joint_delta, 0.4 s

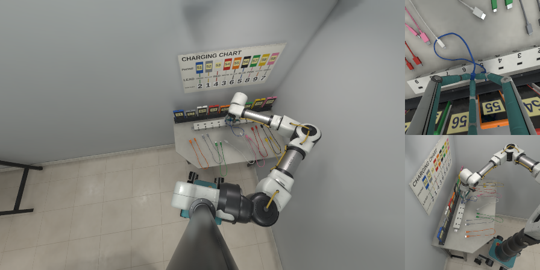R joints 87 35 -105 106 76 -73 9, 587 -98 73, 11 1 -99, 42 90 5, 9, tips 0 -11 199, 10 7 199, -8 5 198. Torso joints 442. Base. Camera 37 4 1091, 35 7 -93, 20 -98 0

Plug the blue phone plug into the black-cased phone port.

R487535486533420533525491t500506498i493494497m503497499 B500500500
